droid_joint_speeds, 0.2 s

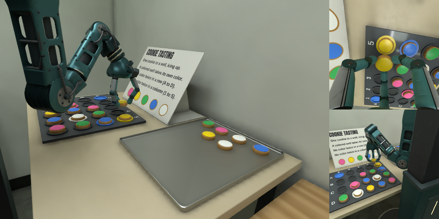R joints -43 -5 138 -36 -107 -139, 308 130 74, 0 -1 -100, -96 28 0, 40, tips 0 -28 152, 25 14 151, -24 14 152. Torso joints 710. Base. Camera 91 -558 296, 48 81 -33, 87 -49 5

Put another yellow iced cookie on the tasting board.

[-0.64, 0.08, -0.10, 0.03, 0.04, -0.02, 0.83, 0.000, 0.000, 0.000, 0.000, 0.000, 0.000, 0.000, 0.000, 0.000, 0.000, 0.000, 0.000, 0.00]
